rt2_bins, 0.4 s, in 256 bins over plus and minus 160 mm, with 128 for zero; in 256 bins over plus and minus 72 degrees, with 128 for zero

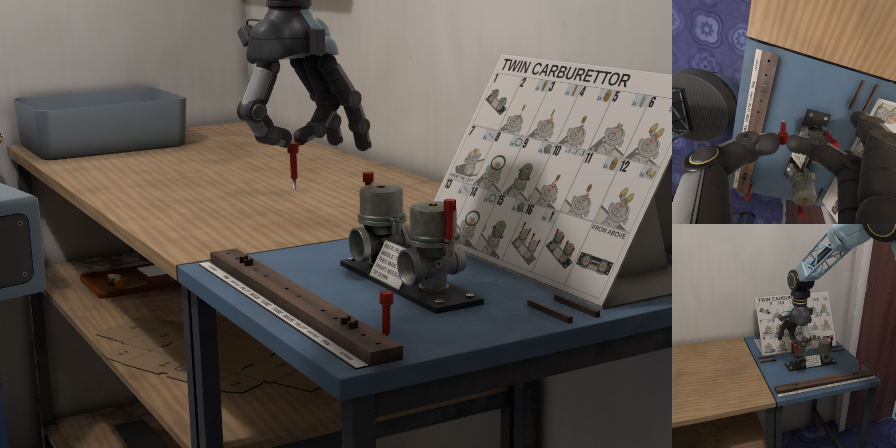R 680 240 981, 0 0 -100, 100 2 0, 7, tips 0 -18 158, 30 95 176, 0 13 160, -30 95 176. Base. Camera -172 -953 1232, 59 77 -24, 79 -62 -3

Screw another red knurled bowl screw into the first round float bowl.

0 142 108 139 128 128 197 255 128 128 128 128 128 128 128 128 128 128 128 128 128 128 128
